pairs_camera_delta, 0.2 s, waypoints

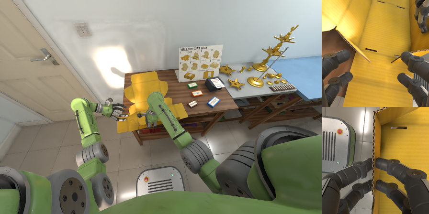R -75 116 738, -20 61 77, -29 -78 55, 0, tips 18 -7 146, 18 6 146, -18 6 145, -18 -7 146. L -257 42 762, 75 21 63, 38 65 -66, 71, tips 18 43 147, 18 -43 147, -18 -43 147, -18 43 147. Base. Head -8 55. Camera 1516, 0 -57 -82

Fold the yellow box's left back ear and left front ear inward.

R: position x=+2 y=+3 z=-1 rotation rx=-0.5 ry=-0.8 rz=-1.3 thumb thumb_x=+0 thumb_y=+21 thumb_z=-12 index index_x=+0 index_y=-33 index_z=-22 middle middle_x=+0 middle_y=-29 middle_z=-19 ring ring_x=+0 ring_y=+28 ring_z=-17 | L: position x=+19 y=-26 z=-4 rotation rx=-7.5 ry=+2.1 rz=-1.5 grip=-1 thumb thumb_x=+0 thumb_y=+0 thumb_z=+0 index index_x=+0 index_y=+0 index_z=+0 middle middle_x=+0 middle_y=+0 middle_z=+0 ring ring_x=+0 ring_y=+0 ring_z=+0 | base forward=+0 left=+0 turn_left=+0.0
